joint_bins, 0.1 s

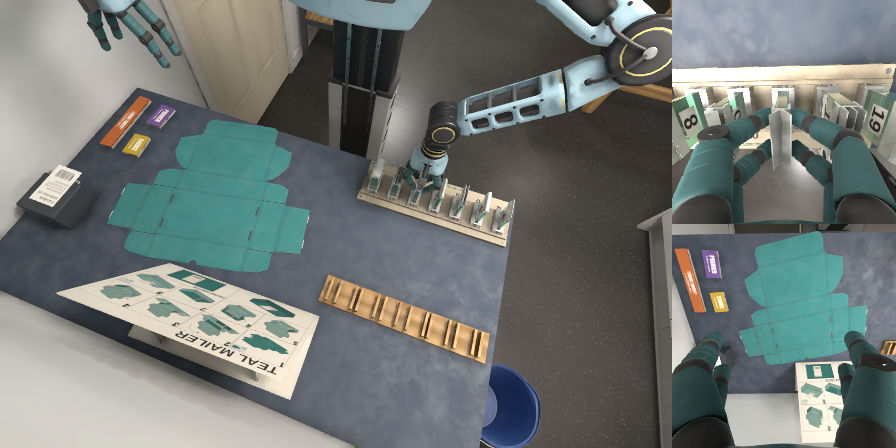R joints 89 93 -76 132 99 -100 -50, 331 -343 409, 0 0 -100, 0 100 0, 112, tips 19 -66 131, 19 66 131, -19 66 131, -19 -66 131. L joints 63 73 -127 132 -146 57 -11, 209 263 95, 0 3 -100, -3 -100 -3, 10, tips 19 10 129, 19 -15 130, -19 -14 131, -19 12 130. Torso joints 880. Base. Camera 742 207 830, -41 -14 -90, -35 94 2

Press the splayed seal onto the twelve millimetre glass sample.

128 128 128 128 128 128 128 255 128 128 128 128 128 128 128 128 128 128 128 128 130 131 129 131 130 130 126 0 128 128 128 128 128 128 128 128 128 128 128 128 128 128 128 128
